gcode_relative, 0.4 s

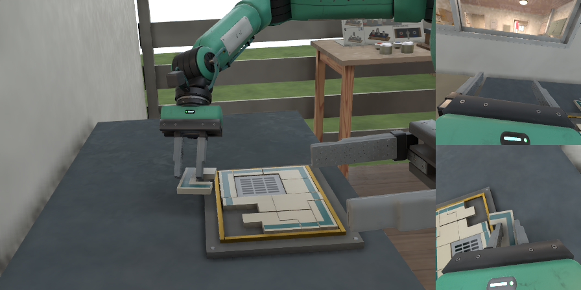R 630 45 71, 6 62 -78, 100 -9 1, 28. L 460 474 257, 100 4 -7, 4 -100 -7, 110. Base. Camera 539 797 414, 4 -93 -36, -100 -3 -5

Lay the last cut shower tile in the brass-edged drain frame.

T1 G91 G1 X-56.3 Y63.5 Z-8.8 A0.1 B0.4 C7.1 S16.7
